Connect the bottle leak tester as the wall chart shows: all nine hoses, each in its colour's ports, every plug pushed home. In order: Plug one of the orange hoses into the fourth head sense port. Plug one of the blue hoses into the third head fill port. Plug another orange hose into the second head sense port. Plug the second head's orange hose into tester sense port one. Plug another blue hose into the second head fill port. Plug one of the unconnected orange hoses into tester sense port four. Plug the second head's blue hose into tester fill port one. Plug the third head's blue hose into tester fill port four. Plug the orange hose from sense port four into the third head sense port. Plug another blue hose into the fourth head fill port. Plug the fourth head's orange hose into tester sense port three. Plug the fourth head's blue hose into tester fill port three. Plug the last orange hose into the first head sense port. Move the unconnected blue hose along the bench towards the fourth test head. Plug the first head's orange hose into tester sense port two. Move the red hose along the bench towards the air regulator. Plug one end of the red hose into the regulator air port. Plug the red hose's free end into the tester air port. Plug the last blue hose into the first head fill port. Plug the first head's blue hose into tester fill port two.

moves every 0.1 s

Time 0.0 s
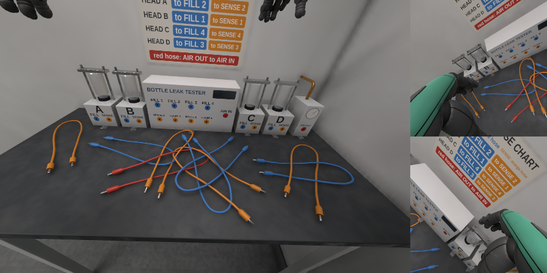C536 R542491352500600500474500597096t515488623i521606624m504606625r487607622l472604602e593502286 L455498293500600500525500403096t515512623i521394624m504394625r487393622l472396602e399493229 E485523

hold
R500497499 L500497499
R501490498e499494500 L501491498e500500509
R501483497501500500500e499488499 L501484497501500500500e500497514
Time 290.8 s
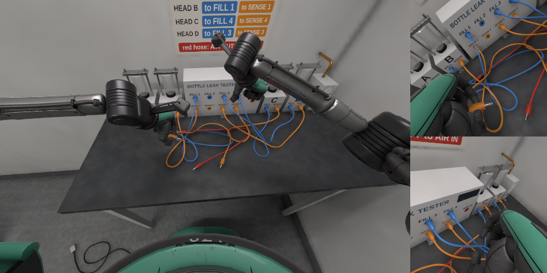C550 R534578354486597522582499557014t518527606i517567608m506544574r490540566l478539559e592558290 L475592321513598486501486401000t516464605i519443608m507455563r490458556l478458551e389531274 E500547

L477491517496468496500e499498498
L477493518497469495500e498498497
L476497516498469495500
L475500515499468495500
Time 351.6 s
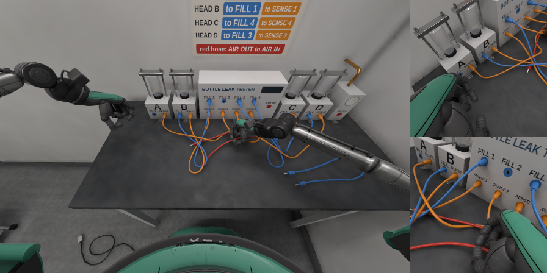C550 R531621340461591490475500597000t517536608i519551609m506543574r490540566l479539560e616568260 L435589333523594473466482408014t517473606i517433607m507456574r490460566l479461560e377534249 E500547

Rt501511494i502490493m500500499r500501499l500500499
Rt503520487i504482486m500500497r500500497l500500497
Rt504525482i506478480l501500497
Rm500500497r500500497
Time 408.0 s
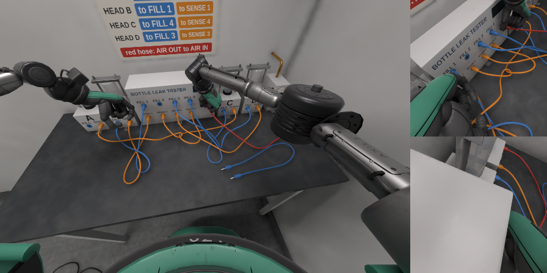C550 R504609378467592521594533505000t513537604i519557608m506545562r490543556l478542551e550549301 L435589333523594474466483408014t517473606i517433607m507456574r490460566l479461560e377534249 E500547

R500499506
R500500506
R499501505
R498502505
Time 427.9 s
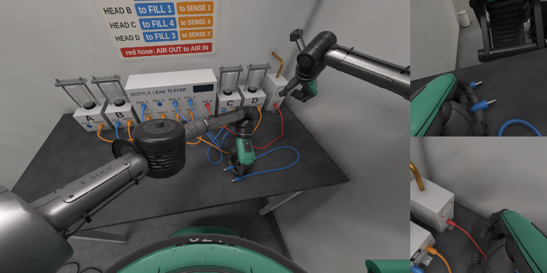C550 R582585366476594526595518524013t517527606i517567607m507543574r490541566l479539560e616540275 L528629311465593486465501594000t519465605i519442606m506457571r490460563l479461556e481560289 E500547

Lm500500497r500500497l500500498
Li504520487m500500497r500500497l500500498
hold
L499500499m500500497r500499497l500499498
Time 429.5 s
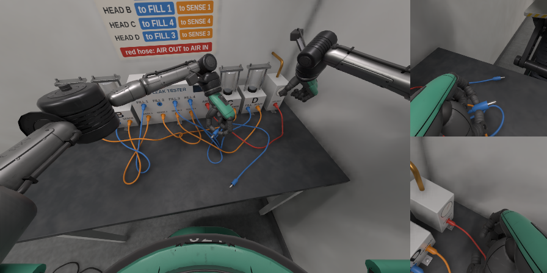C550 R582585366476594526595518524013t517527606i517567607m507543574r490541566l479539560e616540275 L511597330479593469410494543002t518465605i518442607m507455562r490456556l478458551e442548301 E500547

L474479517501468502500e453492493
L473481515500468502500e454492490
L473483513500469502500
L473485512500469502500
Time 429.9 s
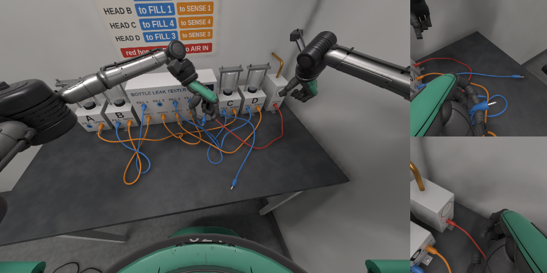C550 R582585366476594526595518524013t517527606i517567607m507543574r490541566l479539560e616540275 L501589337492592463401491497002t518465605i519442607m507455562r490456556l478458551e422545298 E500547

L473485511499468502500t502489494i502511494
L472485510499468503500t502490495i501510495
L471487509499469503500t502488494i500512493e465487480
L471488508499469502500t502489495i500511494e468486479
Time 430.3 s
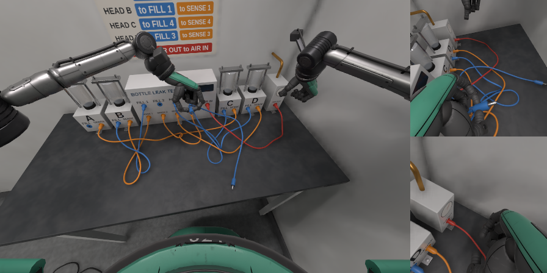C550 R582585366476594526595518524013t517527606i517567607m507543574r490541566l479539560e616540275 L489582342507592462413487452002t518465605i518442607m507455562r490456556l478458551e406541290 E500547

L472488507498468502500t502490495i502510495
L472488507498468502500t502489494i502510494
L471490506498468502500i500511494
L470490505498469502500t502490495i501510494
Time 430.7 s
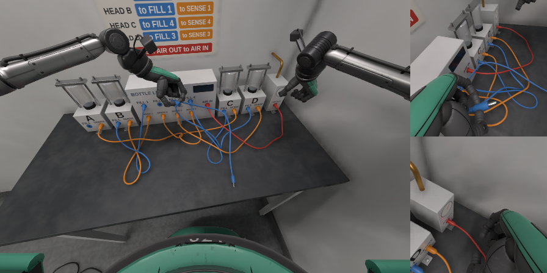C550 R582585366476594526595518524013t517527606i517567607m507543574r490541566l479539560e616540275 L477578345522592466445483418002t518465605i520442607m507455562r490456556l478458551e395536280 E500547

L470491504498469501500t502489495
L471492504498468501500t502486493i502512493
L470493504497468501500t502489495i501511494
L470493503497468501500e489492484
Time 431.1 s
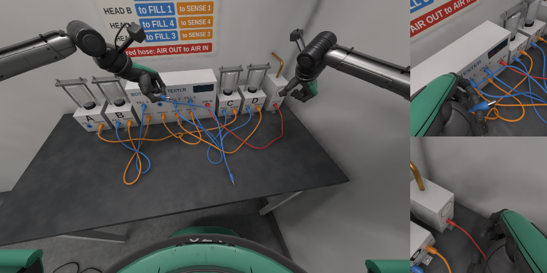C550 R582585366476594526595518524013t517527606i517567607m507543574r490541566l479539560e616540275 L465574347535591477489480403002t518465606i520442607m507455562r490456556l478458551e387534271 E500547

L469494502497468500500t502487493i501513492e490492484
L469495501497469500500t502484491i499515490
L468496501497469500500t503482489i500517489
L468498500497468500500t504480487i502518487
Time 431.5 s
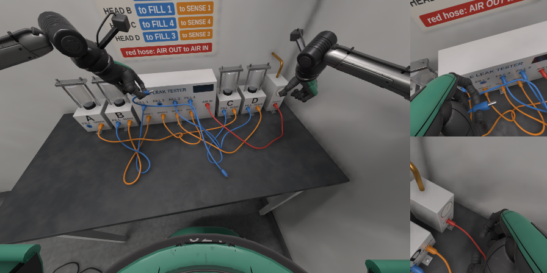C550 R582585366476594526595518524013t517527606i517567607m507543574r490541566l479539560e616540275 L451572348542590492534476409001t518465606i520443607m507455562r490456556l478458551e383532265 E500547

L467499498498468499500t504478486i503520486
L466501497498468499500
L466502497498468499500
L466503496498469499500
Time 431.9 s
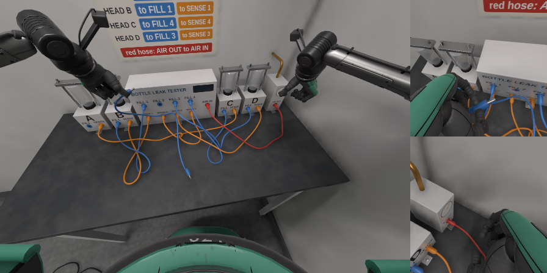C550 R582585366476594526595518524013t517527606i517567607m507543574r490541566l479539560e616540275 L439572348544589508567473431001t519465605i519443607m507455562r490456556l478458551e381532260 E500547

L464506494498469498500
L463508493498468498500
L461509492498468498500t502480488i504518488
L460510490499469498500i504519487
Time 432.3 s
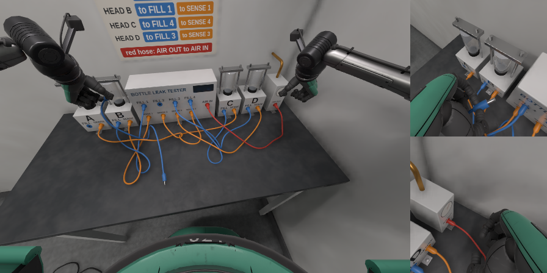C550 R582585366476594526595518524013t517527606i517567607m507543574r490541566l479539560e616540275 L421575346538588528592468476001t519464605i519443607m507455562r490456556l478458551e379533255 E500547

L458514489499469498500i504518488
L456518488499470498500t501484491i503515491m500499499r500500499l500500499
L454522487500480499500t501489494i502511494r500500498l500499499
L454526487500490500500t501491496i502509495r500500499
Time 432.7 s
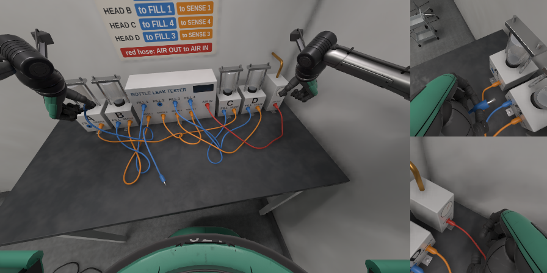C550 R582585366476594526595518524013t517527606i517567607m507543574r490541566l479539560e616540275 L401583341527587541593466513002t519465605i519443608m506454562r490456555l478458550e377535248 E500547

L457532487l501500500
L461537487t501490495i502511494m500501501l501501501
L468542488t501487493i502513492r500500501
L475545490t501485492i502515490
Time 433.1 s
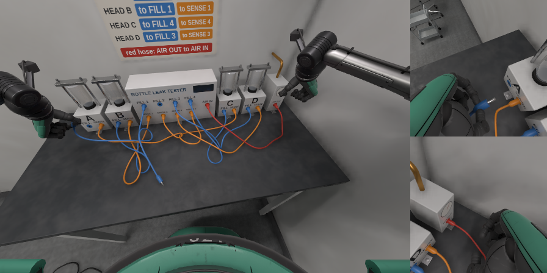C550 R582585366476594526595518524013t517527606i517567607m507543574r490541566l479539560e616540275 L384599336525588541593466516002t520465605i519442608m507455562r490456555l478458550e375536239 E500547

L482544494500500500500t501482490i504517488
L485540497t501481489i504518487
L487535501t501479487i505520485
L489528506
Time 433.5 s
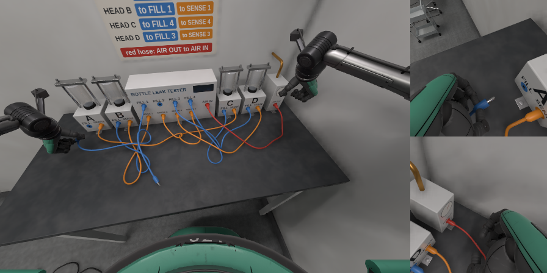C550 R582585366476594526595518524013t517527606i517567607m507543574r490541566l479539560e616540275 L377616335526588541592465516000t520464605i518443607m507455562r490456556l478458551e375538240 E500547

L491519511
L494511513e502501516
L497505509t501481488i505519486
hold
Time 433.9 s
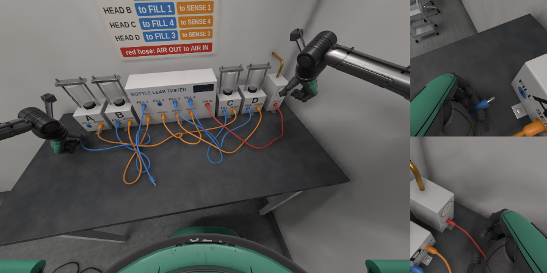C550 R582585365476594526595518524013t517527606i517567607m507543574r490541566l479539560e616540274 L375622339526587541593465516000t520464605i518443607m507455562r490456556l478458551e376539245 E500547

Lt501479487i505520485
Lt500483490i504517488
Lt500487493i503514491m500499499r499499498l500499499
Lt499492496i502510494
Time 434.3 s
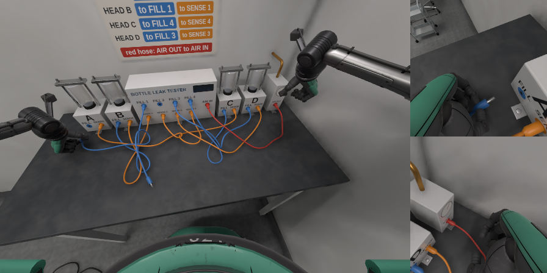C550 R582585366476594526595518524013t517527606i517567607m507543574r490541566l479539560e616540275 L374622339525588541593466516000t520464605i518442607m507455562r490456556l478458551e376539246 E500547

Lr500500499
Lr500501500l500501501
hold
hold
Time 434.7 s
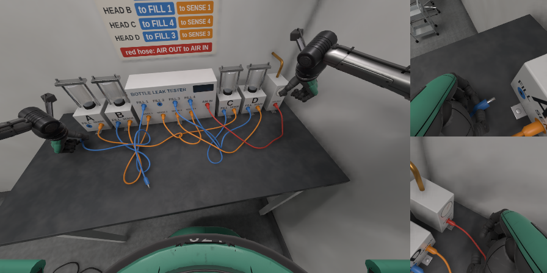C550 R582585366476594526595518524013t517527606i517567607m507543574r490541566l479539560e616540275 L374622339525588541593466516002t520465606i518443608m506454561r490457555l477458550e376539245 E500547

Lm500501501r500500501
hold
hold
hold
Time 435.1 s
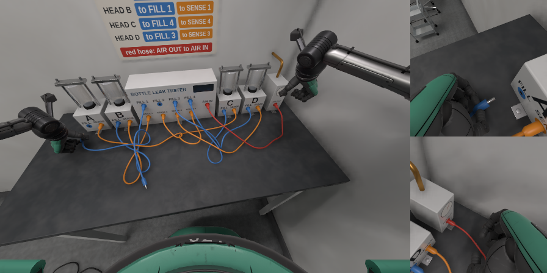C550 R582585365476594526595518524013t517527606i517567607m507543574r490541566l479539560e616540275 L374622339525588541593466516002t520465606i518443608m507455562r490457556l477458551e376539245 E500547

L499499508498504499500
L499498515496508499500
L499498517495508499500
L499499515495507499500t499491496l501500500
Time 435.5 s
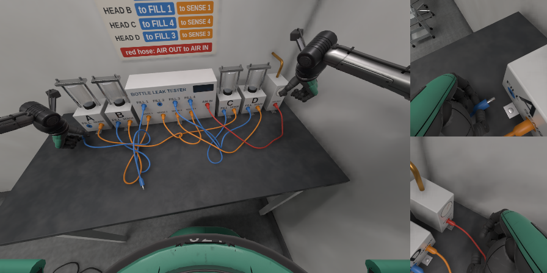C550 R582585366476594526595518524013t517527606i517567607m507543574r490541566l479539560e616540275 L374622344530589534593465510002t520465606i518443608m507455562r490457556l477458551e377539250 E500547

L499499512496506499500
L500499509498505500500t499490495i502511493
L500499505499502500500t499491496i502510494
hold
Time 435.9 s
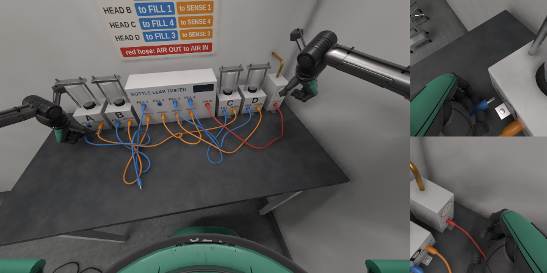C550 R582585365476594526595518524013t517527606i517567607m507543574r490541566l479539560e616540275 L374622348533590529593465505002t519465606i518443608m507455562r490457556l478458551e379540255 E500547

L499499500500500500500
hold
hold
hold
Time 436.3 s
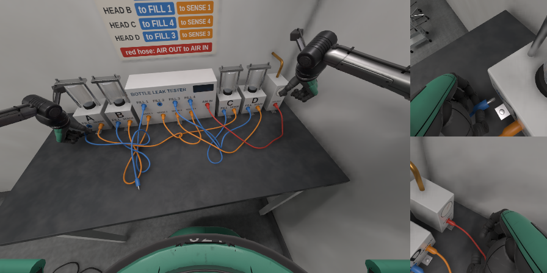C550 R582585366476594526595518524013t517527606i517567607m507543574r490541566l479539560e616540275 L374621348533590529593464505002t519465606i518443608m507455562r490457556l478458551e379540255 E500547

hold
hold
hold
hold
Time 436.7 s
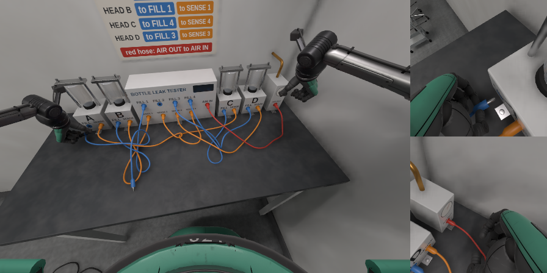C550 R582585366476594526595518524013t517527606i517567607m507543574r490541566l479539560e616540275 L374621348533590529593464505002t519465606i518443608m507455562r490457556l478458551e379540255 E500547

hold
hold
hold
hold
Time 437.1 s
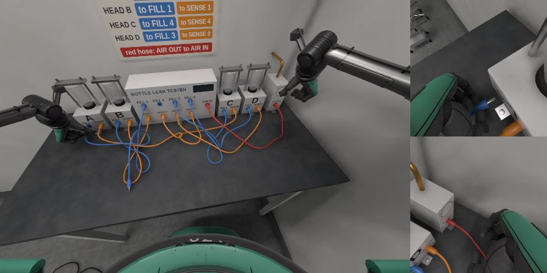C550 R582585366476594526595518524013t517527606i517567607m507543574r490541566l479539560e616540275 L374621348533590529593464505002t519465606i518443608m507455562r490457556l478458551e379540255 E500547

hold
hold
hold
hold
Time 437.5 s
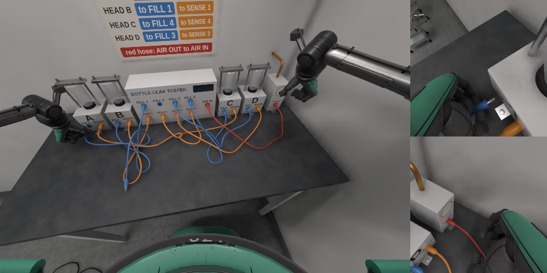C550 R582585366476594526595518524013t517527606i517567607m507543574r490541566l479539560e616540275 L374621348533590529593464505002t519465606i518443608m507455562r490457556l478458551e379540255 E500547

hold
hold
hold
hold
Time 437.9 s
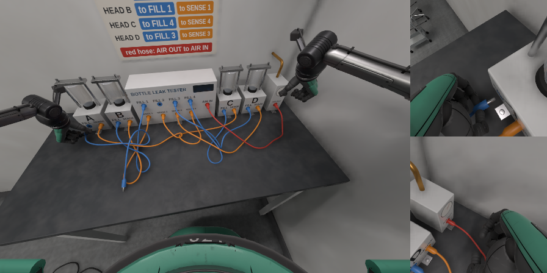C550 R582585366476594526595518524013t517527606i517567607m507543574r490541566l479539560e616540275 L374621348533590529593464505002t519465606i518443608m507455562r490457556l478458551e379540255 E500547

hold
hold
hold
hold
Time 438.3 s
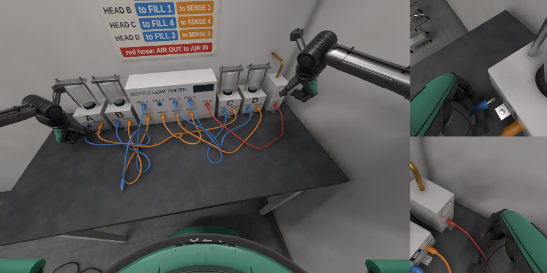C550 R582585366476594526595518524013t517527606i517567607m507543574r490541566l479539560e616540275 L374621348533590529593464505002t519465606i518443608m507455562r490457556l478458551e379540255 E500547

hold
hold
hold
hold
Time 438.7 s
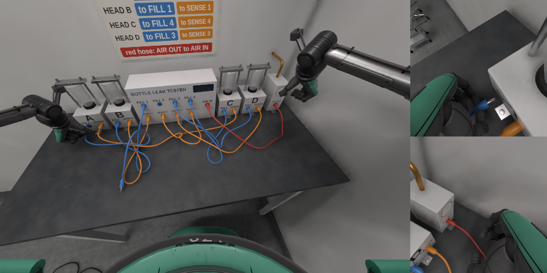C550 R582585366476594526595518524013t517527606i517567607m507543574r490541566l479539560e616540275 L374621348533590529593464505002t519465606i518443608m507455562r490457556l478458551e379540255 E500547

hold
hold
hold
hold
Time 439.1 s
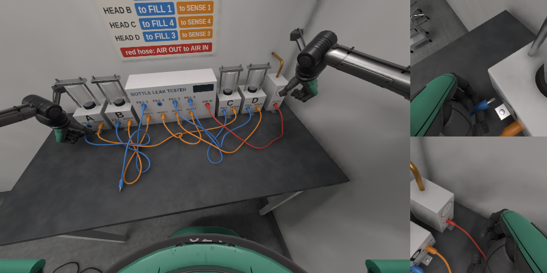C550 R582585366476594526595518524013t517527606i517567607m507543574r490541566l479539560e616540275 L374621348533590529593464505002t519465606i518443608m507455562r490457556l478458551e379540255 E500547

hold
hold
hold
hold
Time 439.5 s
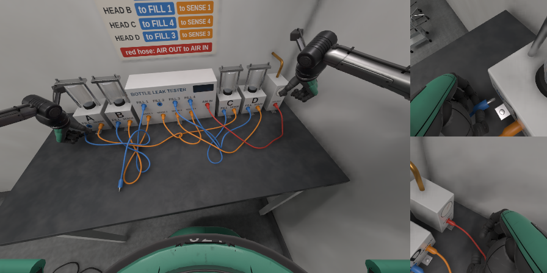C550 R582585366476594526595518524013t517527606i517567607m507543574r490541566l479539560e616540275 L374621348533590529593464505002t519465606i518443608m507455562r490457556l478458551e379540255 E500547

hold
hold
hold
L499501503501499490500
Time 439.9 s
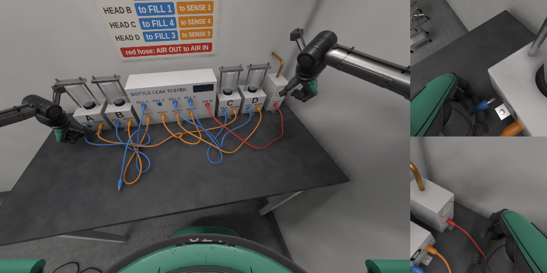C550 R582585366476594526595518524013t517527606i517567607m507543574r490541566l479539560e616540275 L374621348533590529593464505002t519465606i518443608m507455562r490457556l478458551e379540255 E500547

L498502506503498480500
L498501507503498482500t499490495i503511492
L498500507502499489500t499487494i503513491
L499500505t500488494
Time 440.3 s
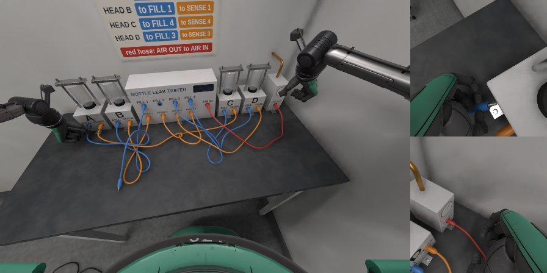C550 R582585366476594526595518524013t517527606i517567607m507543574r490541566l479539560e616540275 L375622350550580532583445506001t518465606i524443607m507455562r490457556l478458551e380541256 E500547

L499499504t502488494i498512492
Lt503491497i501510494r500500499
Lt504489495i503512492
Lt504486493i503514490
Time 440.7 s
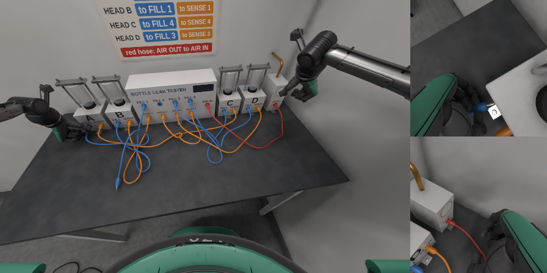C550 R582585366476594526595518524013t517527606i517567607m507543574r490541566l479539560e616540275 L374622352552579533582443506002t516465606i518443607m507455562r490457555l478458551e380541257 E500547

Lt504484492i504516489
Lt504482490i504518487
Lt505479488i505519485
Li505520485
